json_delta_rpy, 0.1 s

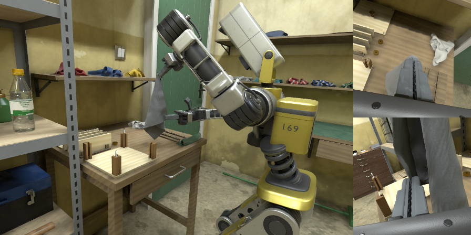R 481 24 961, 40 91 0, 91 -40 -4, 2. L 511 41 1173, 77 0 -63, 5 -100 5, 2. Base. Camera -130 791 1182, 57 -79 -22, -80 -59 6

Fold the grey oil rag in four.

{"right": {"position": {"x": -1.6, "y": -1.6, "z": 4.2}, "rotation": {"roll": -0.5, "pitch": 1.8, "yaw": 0.0}, "grip": 0.00}, "left": {"position": {"x": 2.4, "y": -0.6, "z": -0.3}, "rotation": {"roll": -1.9, "pitch": 0.6, "yaw": 0.9}, "grip": 0.00}}
